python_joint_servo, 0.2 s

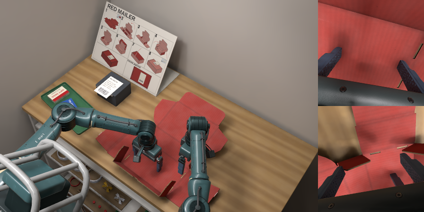R joints 89 15 -77 54 85 -104 -53, 582 -129 877, -9 0 -100, -100 -1 9, 109. L joints 93 13 -101 73 95 -81 60, 521 31 795, 0 0 -100, 1 100 0, 110. Torso joints 262. Base. Camera -123 -514 2141, 51 39 -76, 62 -78 1
right.servo_j([1.552, 0.270, -1.346, 0.934, 1.478, -1.809, -0.921])
right.gripper.move(0.109)
left.servo_j([1.615, 0.222, -1.758, 1.283, 1.662, -1.412, 1.044])
left.gripper.move(0.110)
torso.move(0.262)
base.move(0.000, 0.000, 0.000)

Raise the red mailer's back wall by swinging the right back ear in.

right.servo_j([1.555, 0.312, -1.360, 1.030, 1.557, -1.868, -0.851])
right.gripper.move(0.108)
left.servo_j([1.600, 0.219, -1.766, 1.272, 1.656, -1.398, 1.041])
torso.move(0.260)
